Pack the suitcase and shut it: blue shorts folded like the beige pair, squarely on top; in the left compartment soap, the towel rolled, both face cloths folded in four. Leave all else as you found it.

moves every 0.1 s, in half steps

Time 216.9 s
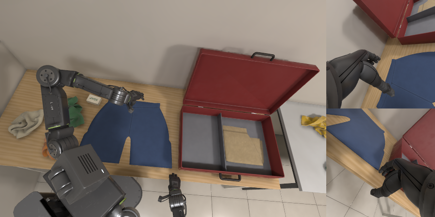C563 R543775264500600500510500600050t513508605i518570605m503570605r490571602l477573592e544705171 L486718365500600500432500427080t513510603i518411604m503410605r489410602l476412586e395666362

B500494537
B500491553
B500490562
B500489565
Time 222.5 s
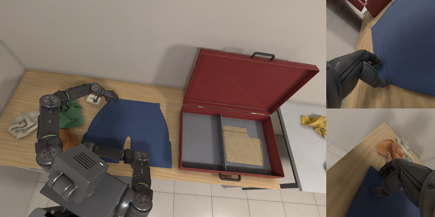C563 R400793306500600500402500520042t513512604i518566605m503566605r490567602l477569592e497754291 L436793406500600500401500485042t513488605i518434605m503434605r490433602l477431592e375715351

hold
hold
R501502499t500500501e497506494 L500502497
R501504499t500503501i500498501m500498501r500497500l500498500e496512490 L500504497t500497499i500502500m500502500r500503500l500502500
Rt501512499i500494500m500498500r500494500l500495500e496516484 L503504497t501488498i500506499r500506500l500506500
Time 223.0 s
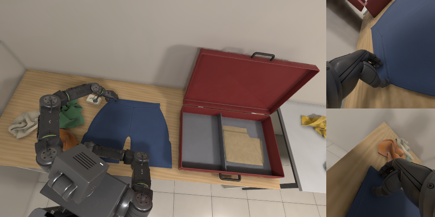C563 R400793306500600500402500520041t513512605i518566605m503566605r490566602l477568592e496755290 L436793406500600500401500485040t513487604i518434605m503434605r490434602l477432592e375715351

R506504497t502524494i500488498m500494499l500495500e498518483 L504504499t502476495i500512498m500506499
Rt503535489i500482496m500490498r500495500l500495500e499518482 L506504497t503468490i500518496m500509498r500505500l500505500
R509504498t503530489i500484496m500490498r500495500l500495500e501518480 L506502497t502473490i500517496m500510498r500505500l500505500
Ri499488497m500491498r500494500l500494500e501518480 L506502497i499514497m500509499r500506500l500506500
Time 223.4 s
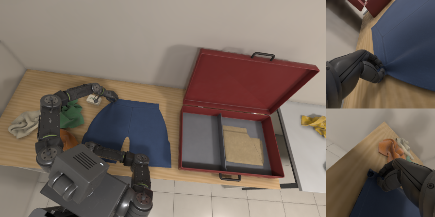C563 R401794306500600500402500520000t514541597i518552603m503556603r490559602l477561592e496758287 L437793407500600500401500485002t515460598i518447603m503443603r490441602l477439592e376715352

R509500495t501508497i499491498m500493499r500492500l500492500 L507500499t500491497i499510498m500507499r500506500l500507500
R509500495t501504499i499492498e502512487 L507500499i499511497m500506499r500506500l500506500
R509500498t501507498i500490498m500495500r500495500l500495500e503506492 L507500499t501490496i500511497m500506499r500505500l500505500
R509502498i500489497m500495499r500496500l500496500e503504494 L507502499t501489495i500512496m500506499r500505500l500504500
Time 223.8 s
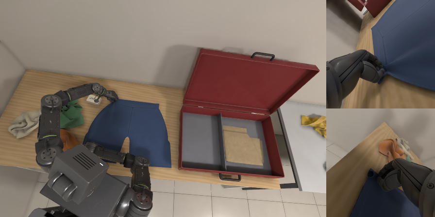C563 R402794306500600500402500520000t514541599i517551604m503552604r490552602l477554592e497760285 L438793407500600500401500485000t515460599i517449604m503448603r490448602l477447592e376716352

R509502498t502510496i500488496m500494499r500496500l500496500e504502499 L508502500t501488495i500513496l500503500
R509502498t502513493i500486495m501493498r500496500e504502499 L510502499t501486493i499514495m500506498r500503500l500503500
R509502498t502514493i500485495m501493498l500498500 Lt501485493i499515495r500503500
R509502498i499485494m501493497l500498500 L510502499t501484492m500506498l500502500
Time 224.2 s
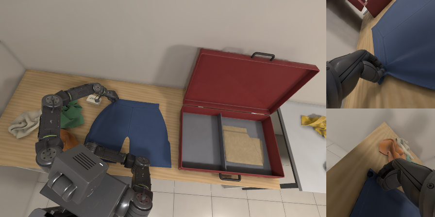C563 R403793306500600500402500520000t514541599i518550605m504551604r490548603l477550592e498760284 L439793407500600500401500485000t514460600i517449605m503450603r490451603l477450592e377716352

R510502496t502515492i499485494m500492497r500498499 Lm501506498r500502500l500502500
R510502496t502516491i499484493r500497499l500498500 L508504500t502483491i500516493m501507498r500502500
R509502498 L508504500i500517493r500502500l500502500
R507502499m500492497r500498500 L507504499m500507498
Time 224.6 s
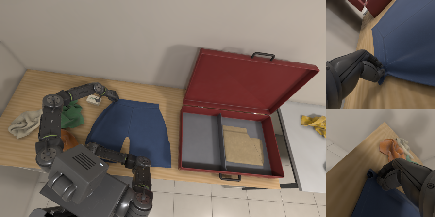C563 R404793305500600500402500520000t515541599i519550605m503551604r489547602l477548592e499760284 L440793407500600500401500485000t514460600i516449605m504451604r489453603l476452592e378716353

Lt502482491r500502499
Ri498484494l500499500
Rm501492497 Li501518493l500501500
Lt502482490m500507497r500501500
Rt502517491i499483493m501491497r500498500
Rl500499500 Lr500501500
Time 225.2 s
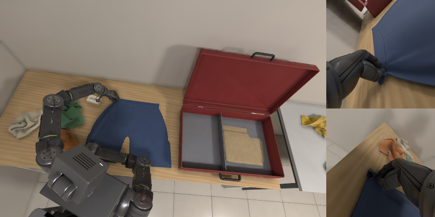C563 R405793305500600500402500520000t515541600i520550605m504550605r489546603l477547592e499760284 L440793407500600500401500485000t514460600i516449605m503451604r489455602l476453592e378716353

Ri498483493 Lt502481490l500501500
Rt501518490r500498499 Lm501507497r500501500
Rm500491496l500499500
Ri498482493 Lt502481489i500519492r500501500
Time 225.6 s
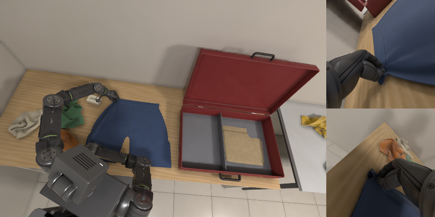C563 R405793305500600500402500520000t514541600i517550605m503550605r489545602l477546592e499760284 L440793407500600500401500485000t514460601i516448605m503451605r489455602l476454592e378716353

Li500520492m501508496
Rt503518490m501491496r500498500 Lr500501500
Rt504519489i502482492m501491496l500499500
Lr500501500
R501504499 Ll501501500
hold
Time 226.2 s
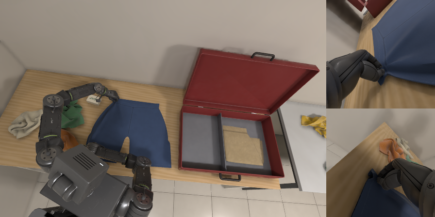C563 R405793305500600500402500520000t514541600i516550606m503549605r489544603l476545592e499760284 L440793407500600500401500486000t513460601i514449605m503452604r489456602l477455592e378716353

R503502497 L500504497m500508497
R510486499499498499500 L506494497
R518466499499496499500 L510484496
R528448501501496499500 L516472496501500501500t503480489
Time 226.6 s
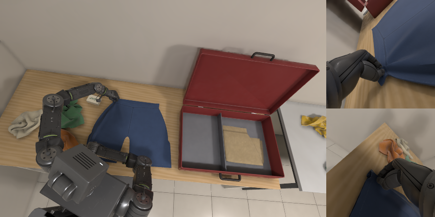C563 R406791306500600500402500519000t514541600i516550606m503549605r489544603l477545592e500760285 L441792407500600500401500485000t513460601i513449606m503453605r489456602l477455592e378715353

R533438500500494500500i500481492e530470530 L520464495503500500500r500501500
R537436499e537458540 L523462495
R538436497500494500500e542446548 L523462495503500500500i503521492
R543438499500494500500e546438550 L524464497l500501500
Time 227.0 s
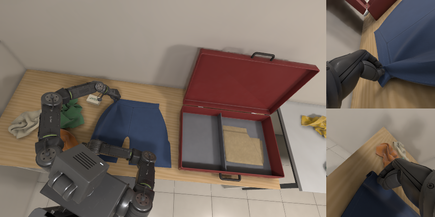C563 R412780306500600500401500516000t513541600i514550606m503548605r489544603l477545592e506754290 L444786407500600501401500485000t515459601i516448606m503454605r489457602l477455592e378712353

R544438500500494500500e549434547 L527464497504498502500t503480488m501508496
R545440499500494500500e549430544 L527466497i499522491r500501500
R548442499499494499500e551426540 L528466496t500479488
R548442499499494499500e552424536 L527466494503500500500
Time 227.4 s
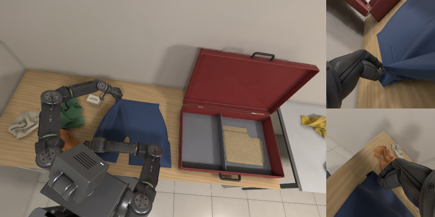C563 R419771306500600500401500513000t513541600i514550606m503548605r489544603l477545592e514743297 L449781407499600503401500485000t515459601i516448606m503456604r489458602l477456592e379708354

R551442499499494499500e553434525 L530466494504500502500l500501500
R551444499500494500500e549446515 L530468494
R552444498500494500500e552446509 L531468496r500501500
R554444499500494500500e555436509 L530470494504500502500
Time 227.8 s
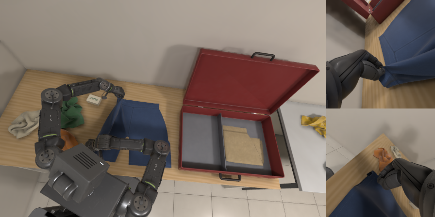C563 R428762306500600500400500510000t513541600i514550606m503548605r489544603l477545592e523734301 L453776406499600505401499485000t515459601i516448606m503456604r489459602l477457592e381705355

R554446499500494500500e554438505 L530470494
R555446498499494499500 L531470496504500502500m501506497
R555444498 L531468496
R560444497499496499500e551456488 L533468494504498502500
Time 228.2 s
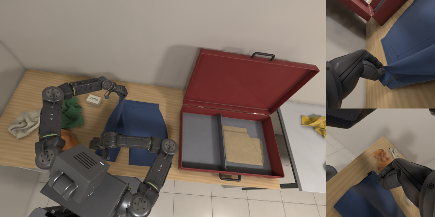C563 R436753306500600500400500507000t513541600i514550606m503548605r489544603l477545592e531725301 L458771406498600507401499485000t515459601i516448606m503456604r489459602l477457592e383702356

R561444498500496500500e560438485 L534468493504498502500
R562444497500494500500e562438481 L536470494506498503500
R565442497 L537468496e529474505
R570442496 L538470494503500503500
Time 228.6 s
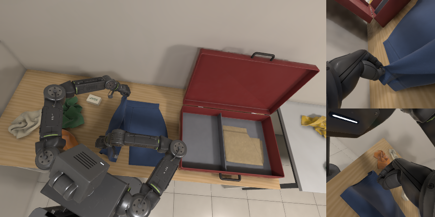C563 R447744306500600500400500505000t513541600i514550606m503549605r489544603l477545592e541715298 L464767406496600509401498484000t515459601i516448606m503456604r489459602l477457592e387698356

R572444496499498499500 L538468494503500503500
R577446495 L541470495506500503500
R581448493499496499500e564462449 L543472493
R585454492e569458439 L546476493506498503500
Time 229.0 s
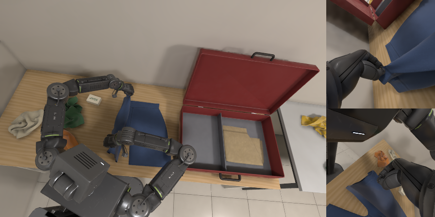C563 R459735306500600500400500503000t513541600i514550606m503549605r489544603l477545592e551710291 L470762405495599511401497484000t515459601i516448606m503456604r489459602l477457592e391694357

R591464492500498500500e568464429 L548482493
R592482494e568484421 L548492493504500504500
R594500493 L548500493506500503500
R591520492 L547508495
